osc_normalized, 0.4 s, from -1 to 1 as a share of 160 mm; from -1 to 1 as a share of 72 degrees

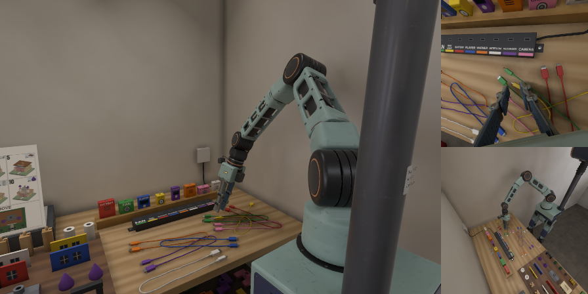R 572 -116 61, 17 26 -95, 30 -93 -20, 28. Camera -192 448 518, 78 -58 -22, -59 -80 0

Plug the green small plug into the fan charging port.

[0.008, -0.008, 0.055, 0.107, 0.098, -0.411, 0.59]
